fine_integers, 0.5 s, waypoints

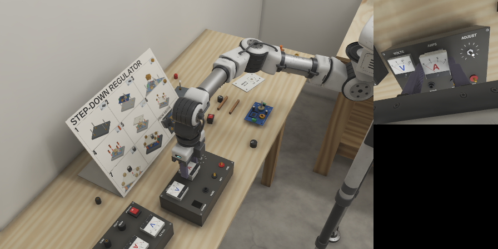R 497 554 98, 0 1 -100, 19 -98 -1, 47. Base. Camera 43 1054 930, 48 -53 -70, -76 -65 -4
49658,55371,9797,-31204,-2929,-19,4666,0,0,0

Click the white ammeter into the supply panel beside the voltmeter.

49662,55391,8420,-31204,-2927,-19,3666,-9,10,0
